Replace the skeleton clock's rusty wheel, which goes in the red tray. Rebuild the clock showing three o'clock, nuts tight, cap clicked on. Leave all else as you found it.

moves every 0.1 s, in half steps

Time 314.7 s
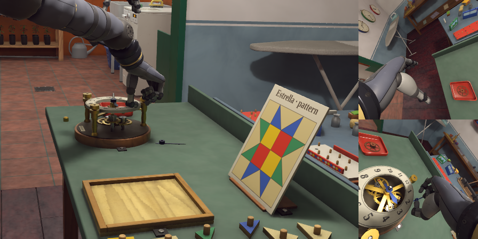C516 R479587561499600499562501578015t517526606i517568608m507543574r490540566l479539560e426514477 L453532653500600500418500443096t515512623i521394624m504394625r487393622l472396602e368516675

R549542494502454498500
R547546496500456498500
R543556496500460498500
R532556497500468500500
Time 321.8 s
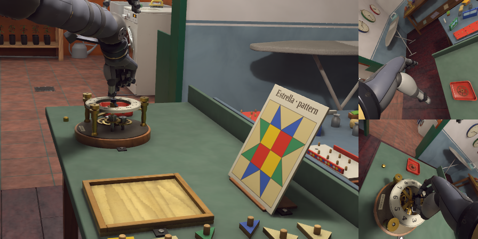C516 R459582570501600504510496599002t518535606i519560607m507545563r490543556l478542550e425514475 L453532653500600500418500443096t515512623i521394624m504394625r487393622l472396602e368517675

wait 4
Rt501505498i501495497
R500502500t500501500i500499500
Rt500498500i500501500
R500498500t500497501i500503500
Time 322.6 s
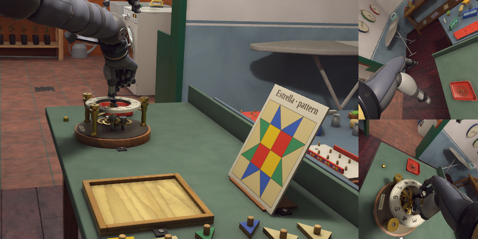C516 R459582570501600504510496599003t518534606i519560608m507545563r490543556l478542550e425514476 L453532653500600500418500443096t515512623i521394624m504394625r487393622l472396602e368517675

R500492500t500497501
R500484502t500498500
R498484502496500502500i499501500m500499503r500499502l500499502
R498488502492500501500m500499507r500497504l500499503
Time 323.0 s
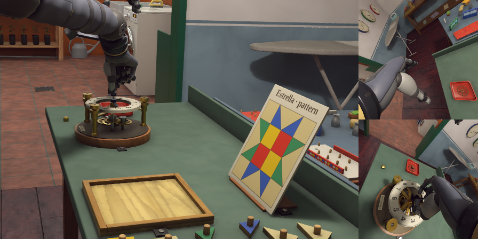C516 R459580571501600503510497599007t518531606i519563607m507545563r490543556l478541551e425513476 L453532653500600500418500443096t515512623i521394624m504394625r487393622l472396602e368517675

R500494502494500501500m500498508r500498506l501498506
Rt500499500m500499507r500499504l500500504
Rm500500505r500500502l500500502
Rr500500502l500500502
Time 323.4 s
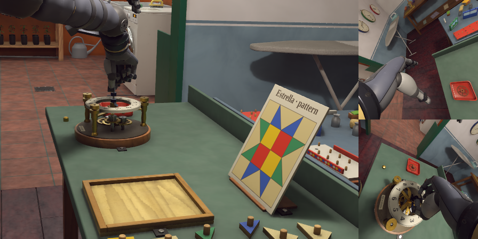C516 R459579571500600500510500599007t518531606i518563607m507543572r490541562l478540556e426513476 L453532653500600500418500443096t515512623i521394624m504394625r487393622l472396602e368517675

hold
Rr500500502
Rt500505500i501496500r500500503l501499503
hold
Ri501496500
